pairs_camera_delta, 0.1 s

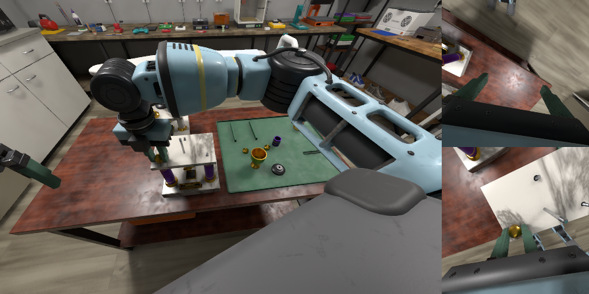R -175 29 414, 0 66 76, 100 3 -2, 26. L -386 88 274, 0 65 76, -90 33 -28, 110. Base. Head -26 49. Camera 511, 0 -65 -76

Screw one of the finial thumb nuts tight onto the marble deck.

R: position x=+1 y=-1 z=+1 rotation rx=+0.0 ry=+18.0 rz=+20.8 grip=-8 | L: position x=+0 y=+0 z=+0 | base forward=+0 left=+0 turn_left=+0.0
